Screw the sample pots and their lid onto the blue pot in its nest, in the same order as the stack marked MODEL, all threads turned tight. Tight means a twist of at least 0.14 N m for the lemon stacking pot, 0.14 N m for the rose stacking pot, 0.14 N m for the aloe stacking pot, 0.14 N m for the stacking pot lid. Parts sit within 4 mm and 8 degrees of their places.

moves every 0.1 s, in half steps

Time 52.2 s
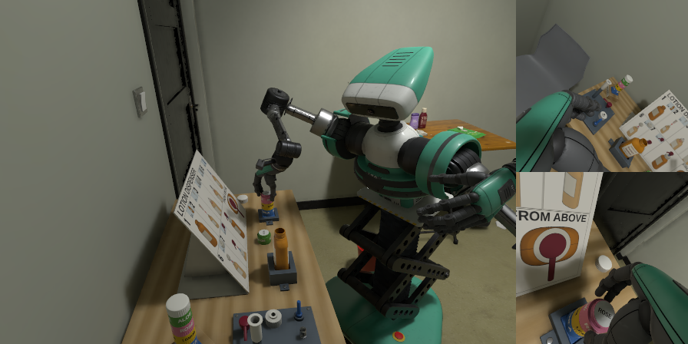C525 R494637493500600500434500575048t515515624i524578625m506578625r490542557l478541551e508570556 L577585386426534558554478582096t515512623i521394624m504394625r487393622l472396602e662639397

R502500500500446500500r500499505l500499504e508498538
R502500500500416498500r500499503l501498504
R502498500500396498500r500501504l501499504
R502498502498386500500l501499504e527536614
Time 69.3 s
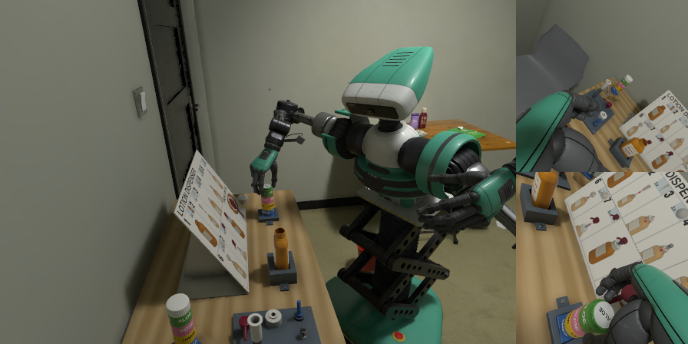C525 R495630493500600501442501419052t515513624i523580625m506580626r490540566l478539559e521589596 L577584386426534558554478582096t515512623i521394624m504394625r487393622l472396602e662639397

R498500502498394498500e510514512
R498500502498396498500
R498500502498396498500
R500502502500392498500
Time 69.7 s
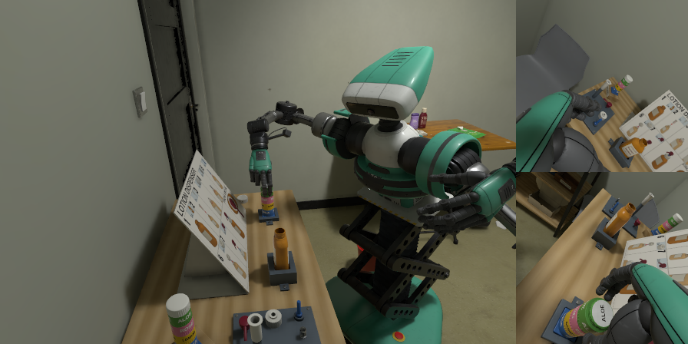C525 R495630494500600501513501401052t515513624i523580625m506580626r490540566l478539559e520590596 L577584386426534558554478582096t515512623i521394624m504394625r487393622l472396602e662639397

R500500500500386498500e456478440
R500500500498384498500
R500500500498384498500e452476413
R500500502500384498500
